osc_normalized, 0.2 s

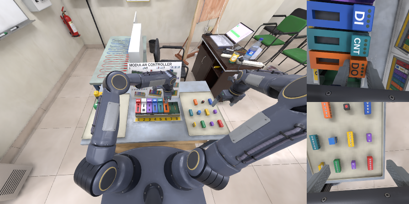R 400 -466 180, 0 0 -100, 0 -100 0, 110. L 511 -117 99, 1 -1 -100, 100 -1 1, 30. Base. Head -2 54. Camera 46 -5 729, 58 -2 -81, -4 -100 0

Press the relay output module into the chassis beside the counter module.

[0.000, 0.000, 0.000, 0.000, 0.000, 0.000, -1.00, 0.000, 0.000, 0.000, 0.000, 0.000, 0.000, 0.23, 0.000, 0.000, 0.000, 0.000, 0.000]
